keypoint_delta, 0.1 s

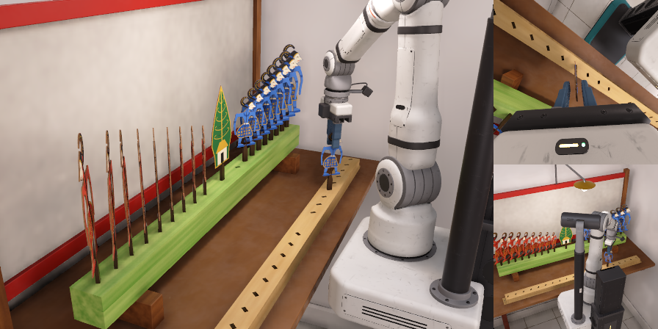R 246 481 1350, 0 100 -1, 27 0 -96, 22. Base. Camera 1468, 0 38 93, 100 0 0

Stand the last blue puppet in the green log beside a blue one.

R500500500506499479494500521
